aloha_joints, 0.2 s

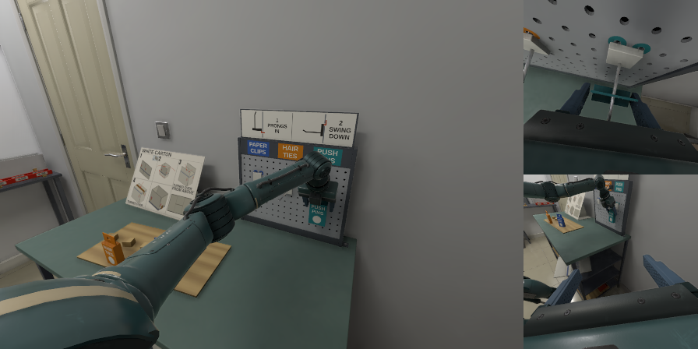R joints -4 47 32 119 -66 78 -60, 388 -293 250, 44 85 -28, 89 -38 26, 110. L joints 79 32 -63 58 52 -76 36, 710 310 179, 53 13 -84, 24 -97 1, 71. Torso joints 403. Base. Head 39 21. Camera 101 59 530, 72 59 -36, 64 -77 0
[1.382, 0.550, -1.100, 1.008, 0.900, -1.320, 0.635, 0.65, -0.072, 0.817, 0.565, 2.074, -1.149, 1.369, -1.048, 1.00, 0.403, 0.000, 0.000, 0.000, 0.688, 0.364]

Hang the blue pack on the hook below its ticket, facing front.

[1.378, 0.598, -1.091, 1.126, 0.902, -1.378, 0.684, 0.65, -0.073, 0.816, 0.567, 2.075, -1.148, 1.369, -1.048, 1.00, 0.403, 0.000, 0.000, 0.000, 0.688, 0.364]
